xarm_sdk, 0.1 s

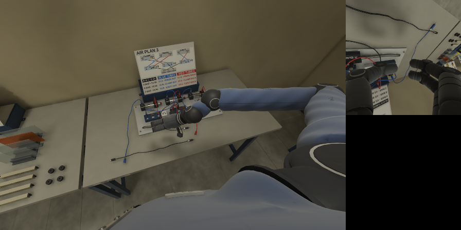R 554 -72 153, 40 54 -74, -28 84 46, 25, tips 0 -24 159, 15 23 160, -15 23 160. Base. Head -16 53. Camera 126 -29 830, 57 -17 -80, -28 -96 0
arm.set_servo_cartesian([553.7, -72.2, 153.3, 147.9, 29.5, -178.7])
arm.set_gripper_position(139)
arm.move_thumb(0.0, -24.5, 158.9)
arm.move_index(15.2, 23.1, 160.3)
arm.move_middle(-15.2, 22.9, 160.2)
base.move(0.0, 0.0, 0.0)
head.move(-16.5, 53.2)

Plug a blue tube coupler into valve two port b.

arm.set_servo_cartesian([547.3, -48.1, 151.7, 160.9, 32.1, -157.4])
arm.set_gripper_position(140)
arm.move_thumb(0.0, -24.5, 159.0)
arm.move_index(15.2, 23.9, 160.0)
arm.move_middle(-15.2, 23.4, 160.3)
head.move(-16.4, 53.2)
